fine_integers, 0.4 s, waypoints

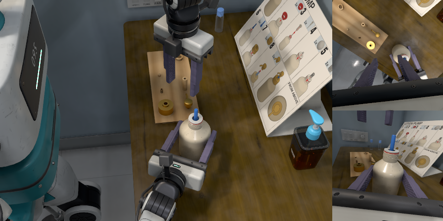R 455 85 71, 45 87 -17, 89 -46 -1, 79. L 425 137 200, 0 0 -100, 71 -71 0, 61. Base. Camera 326 -552 926, 5 64 -76, 99 -11 -2
45500,8547,7066,-17074,-10311,-14336,7908,42490,13682,19995,-29034,-11994,-79,6123,0,0,0

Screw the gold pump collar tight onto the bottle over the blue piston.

45495,8553,7072,-17114,-10339,-14312,7300,40569,18423,14623,-22383,-22105,3,6123,3,-1,3
